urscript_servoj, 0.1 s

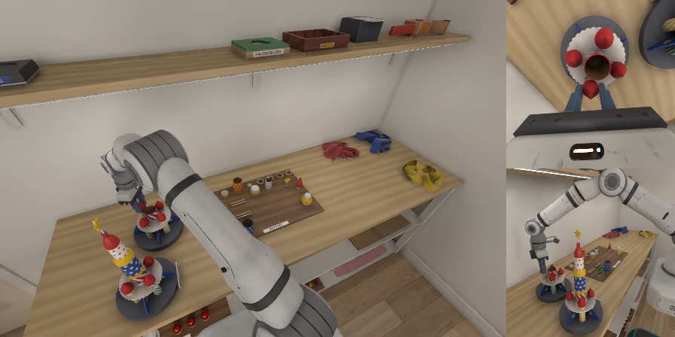R joints -26 53 71 0 56 142, 664 293 926, 0 0 -100, -90 44 0, 30. Torso joints 547. Camera 0 115 1586, 68 -31 -66, -42 -91 0
servoj([-0.4522, 0.9308, 1.2352, -0.0016, 0.9765, 2.4790])
rq_move(186)
set_torso([0.547])

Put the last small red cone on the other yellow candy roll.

servoj([-0.4526, 0.9344, 1.2327, -0.0016, 0.9758, 2.4790])
rq_move(198)
